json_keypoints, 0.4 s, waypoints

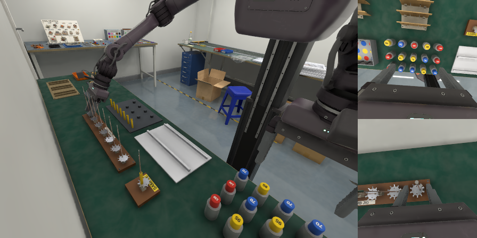R 545 -502 34, 53 -1 -85, -1 -100 0, 44. L 406 238 216, 0 0 -100, 0 -100 0, 110. Base. Camera 673 229 430, -57 -61 -54, -75 65 6
{"right": {"points": [482.1, -501.4, 135.9, 545.7, -470.0, 33.9, 544.8, -534.3, 33.9]}, "left": {"points": [406.5, 238.0, 336.3, 406.2, 173.0, 216.3, 406.2, 303.0, 216.3]}, "base": [0.0, 0.0, 0.000]}

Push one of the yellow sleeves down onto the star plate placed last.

{"right": {"points": [453.5, -502.4, 160.4, 517.8, -470.9, 58.9, 516.9, -535.2, 58.8]}, "left": {"points": [406.4, 238.3, 336.3, 406.1, 173.2, 216.4, 406.1, 303.2, 216.3]}}
